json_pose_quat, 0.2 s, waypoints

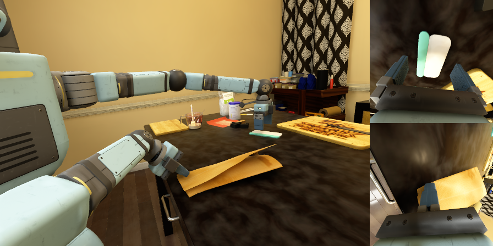R 364 368 16, 41 56 -72, 42 59 69, 0. L 557 828 50, 0 0 -100, 28 96 0, 94. Camera 645 -96 310, -47 85 -24, 88 46 -10
{"right": {"position": [0.364, 0.368, 0.016], "rotation": [0.119, 0.285, 0.883, 0.354], "gripper": 0.000}, "left": {"position": [0.557, 0.828, 0.050], "rotation": [0.000, 0.140, 0.990, 0.002], "gripper": 0.094}}

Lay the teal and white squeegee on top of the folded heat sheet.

{"right": {"position": [0.365, 0.368, 0.006], "rotation": [0.115, 0.287, 0.886, 0.346]}, "left": {"position": [0.558, 0.829, 0.049]}}
